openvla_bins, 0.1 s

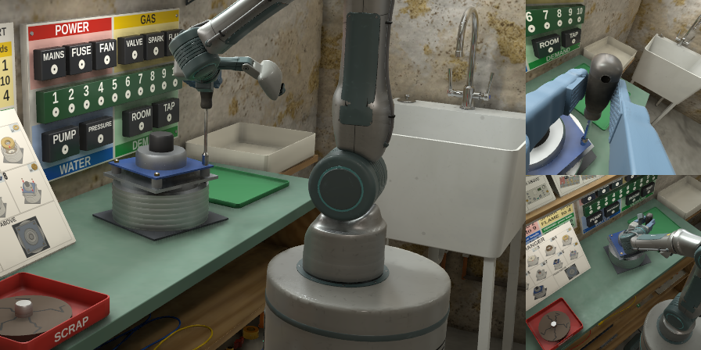R -105 -204 1856, 9 9 99, 99 5 -9, 31. Base. Camera 632, 4 -96 -27

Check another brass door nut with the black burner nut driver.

128 128 127 128 140 131 0 128 128 128
